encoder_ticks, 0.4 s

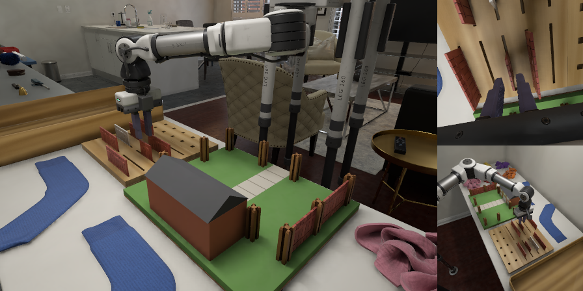R joints -31 97 97 97 84 83 29, 746 -157 97, 0 0 -100, -100 8 0, 20. Torso joints 602. Base. Camera 1141 483 406, -67 -60 -43, -67 74 0
1699,3152,3146,3151,3002,2991,2382,20,602,0,0,2048

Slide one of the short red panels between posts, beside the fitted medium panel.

1700,3135,3165,3152,3023,2972,2379,20,602,0,0,2048
